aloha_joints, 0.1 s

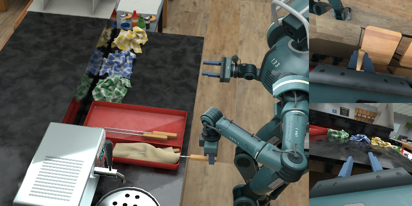R joints -34 -1 -9 140 -21 -18 170, 393 -189 32, 100 1 -2, 2 -91 42, 47. L joints 77 88 -70 120 96 -100 31, 325 396 62, -9 0 -100, 3 100 -1, 17. Torso joints 413. Base. Camera 372 1545 1359, 11 -73 -67, -99 -16 1
[1.336, 1.534, -1.222, 2.092, 1.675, -1.751, 0.541, 0.16, -0.594, -0.023, -0.160, 2.444, -0.375, -0.313, 2.961, 0.43, 0.413, 0.000, 0.000, 0.000]

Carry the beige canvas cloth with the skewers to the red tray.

[1.331, 1.572, -1.221, 2.129, 1.685, -1.742, 0.541, 0.12, -0.594, -0.023, -0.160, 2.444, -0.375, -0.313, 2.961, 0.43, 0.413, 0.000, 0.000, 0.000]
